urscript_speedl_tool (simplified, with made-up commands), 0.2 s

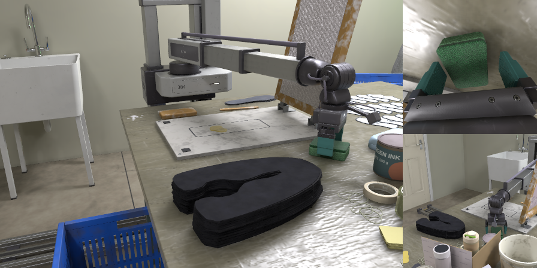R 337 354 849, 0 100 0, -54 0 -84, 94. Base. Camera 387, -1 35 94, 100 3 0

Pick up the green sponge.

speedl(in_tool([0.000, 0.000, -0.009, 0.00, 0.00, 0.00]), a=5)
rq_move(0)
set_base([0.000, 0.000, 0.00])
